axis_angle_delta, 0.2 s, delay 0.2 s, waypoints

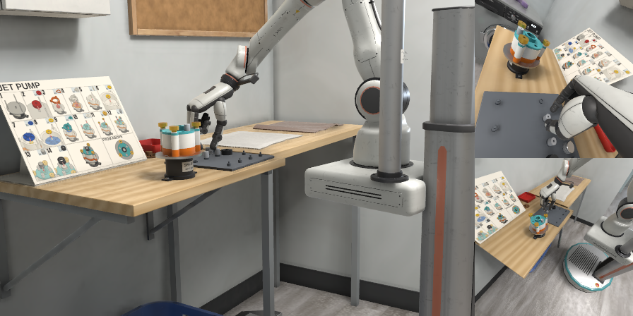R 544 211 905, 2 4 -100, 42 91 4, 8, tips 21 45 177, 22 88 178, 9 62 106, -14 57 94, -30 56 85. Base. Camera -777 1357 1174, 71 -68 -18, -70 -72 -2

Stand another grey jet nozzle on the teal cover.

position: 0.0 0.0 -2.0; rotation: 0.66 0.71 -0.24 0.1; thumb: 0.0 0.0 0.0; index: 0.0 0.0 0.0; middle: 0.0 0.0 0.0; ring: 0.0 0.0 -0.1; little: 0.0 0.0 0.0
base: 0.0 0.0 0.0
